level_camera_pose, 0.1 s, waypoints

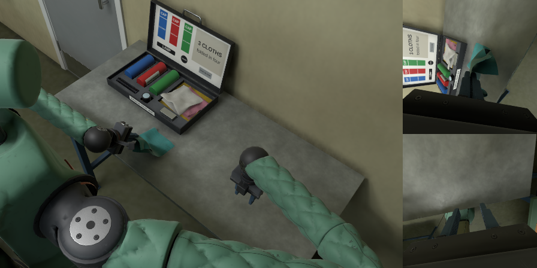R 183 1118 606, -1 100 0, 77 1 -64, 46. L -216 1152 869, 45 68 58, -42 73 -54, 2. Base. Camera 1317, 3 79 61, 100 -3 0
R546779402499600500577501436046 L446788467545568558458573446002 B500500500

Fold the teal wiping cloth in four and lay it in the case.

R545779401498600501577502436046 L449780471538578549452562439003
